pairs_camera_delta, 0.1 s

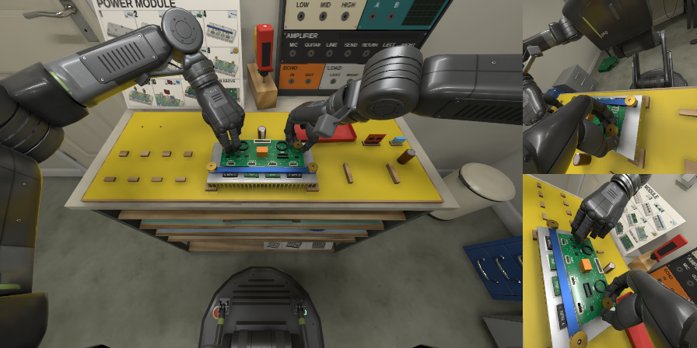R 95 -75 443, 0 54 84, -66 -64 41, 17, tips 15 32 124, 23 64 126, 7 64 125, -10 43 56, -22 42 51. L -92 -76 445, 1 54 84, -65 -64 42, 18, tips 14 -30 124, 24 -62 125, 6 -63 125, -10 -43 56, -22 -42 51. Base. Head 0 45. Camera 410, 0 -54 -84

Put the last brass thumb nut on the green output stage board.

R: position x=+0 y=+1 z=+0 rotation rx=-0.1 ry=+12.2 rz=+19.3 grip=-15 thumb thumb_x=+2 thumb_y=+10 thumb_z=-3 index index_x=-2 index_y=-8 index_z=-3 middle middle_x=+0 middle_y=-6 middle_z=-2 ring ring_x=+0 ring_y=+0 ring_z=+0 little little_x=+0 little_y=+0 little_z=+0 | L: position x=+0 y=+0 z=+0 rotation rx=+0.2 ry=+11.7 rz=+18.9 grip=-15 thumb thumb_x=+1 thumb_y=-8 thumb_z=-2 index index_x=-1 index_y=+4 index_z=-1 middle middle_x=+0 middle_y=+4 middle_z=-2 ring ring_x=+0 ring_y=+0 ring_z=+0 little little_x=+0 little_y=+0 little_z=+0 | base forward=+0 left=+0 turn_left=+0.0
